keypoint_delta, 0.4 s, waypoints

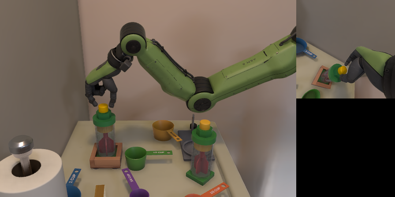R -135 343 732, 5 99 15, -98 2 18, 21, tips 15 22 124, 15 72 125, 7 44 73, -10 40 65. Base. Camera 553, 0 41 91, 100 0 0

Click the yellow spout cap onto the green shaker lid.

R501490499504500500495500501t500500500i500499500m500500501r500500500
